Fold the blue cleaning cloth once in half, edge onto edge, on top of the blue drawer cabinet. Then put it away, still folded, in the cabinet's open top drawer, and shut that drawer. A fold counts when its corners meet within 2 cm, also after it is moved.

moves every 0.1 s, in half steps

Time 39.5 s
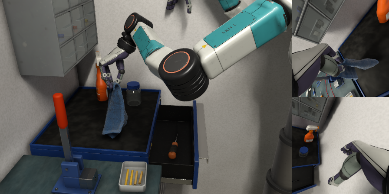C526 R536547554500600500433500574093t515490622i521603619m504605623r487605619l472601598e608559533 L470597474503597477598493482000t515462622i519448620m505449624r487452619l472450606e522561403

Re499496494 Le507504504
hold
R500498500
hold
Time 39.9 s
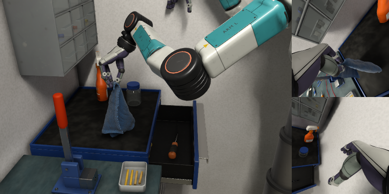C526 R536547554500600500433500574093t515490622i521603619m504605623r487605619l472601598e608559532 L470597474503597476598493482000t515462622i519448620m505449624r487452619l472450606e523561404

hold
hold
L500498500
hold
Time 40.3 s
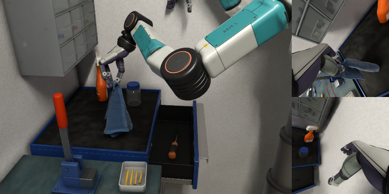C526 R536547554500600500433500574093t515490622i521603619m504605623r487605619l472601598e608559532 L470597474503597476598493482000t515462622i519448620m505449624r487452619l472450606e523561404

hold
hold
hold
hold
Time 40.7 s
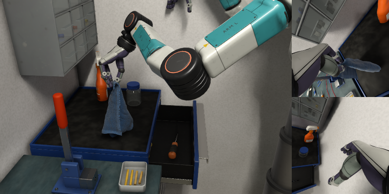C526 R536547554500600500433500574093t515490622i521603619m504605623r487605619l472601598e608559532 L470597474503597476598493482000t515462622i519448620m505449624r487452619l472450606e523561404

hold
hold
hold
hold
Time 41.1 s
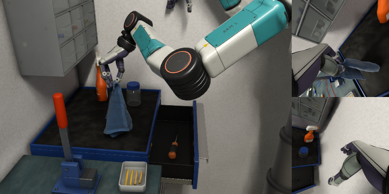C526 R536547554500600500433500574093t515490622i521603619m504605623r487605619l472601598e608559532 L470597474503597476598493482000t515462622i519448620m505449624r487452619l472450606e523561404

hold
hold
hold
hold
